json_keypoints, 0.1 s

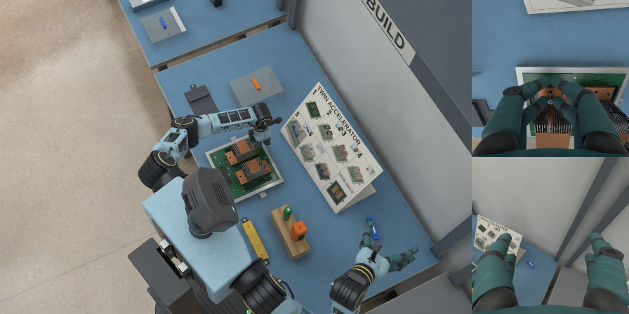R 415 -352 1465, 92 11 -37, 20 -96 21, 112, tips 19 -66 131, 19 66 131, -19 66 131, -19 -66 131. L 528 283 930, 0 0 -100, -25 -97 0, 0, tips 19 7 131, 19 -7 131, -19 -11 132, -19 11 132. Base. Camera -147 -396 2907, 26 32 -91, 77 -64 -1
{"right": {"points": [303.8, -365.4, 1509.2, 401.4, -288.9, 1451.2, 427.9, -414.8, 1479.3], "thumb": [18.6, -65.9, 131.2], "index": [18.6, 65.7, 131.2], "middle": [-18.6, 65.7, 131.2], "ring": [-18.6, -65.7, 131.2]}, "left": {"points": [527.8, 283.2, 1049.6, 525.5, 273.3, 929.6, 530.6, 292.6, 929.6], "thumb": [18.5, 6.6, 130.9], "index": [18.6, -7.4, 131.0], "middle": [-18.6, -10.8, 131.7], "ring": [-18.6, 11.1, 131.6]}, "base": [0.0, 0.0, 0.000]}

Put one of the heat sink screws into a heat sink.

{"right": {"points": [303.9, -365.4, 1509.2, 401.5, -288.9, 1451.2, 428.0, -414.8, 1479.2]}, "left": {"points": [528.9, 282.8, 1046.0, 526.7, 272.9, 926.0, 531.8, 292.3, 926.0], "thumb": [18.5, 5.5, 130.4], "index": [18.6, -5.5, 130.6], "middle": [-18.6, -7.7, 130.6], "ring": [-18.6, 7.2, 130.3]}, "base": [0.1, 0.1, 0.000]}
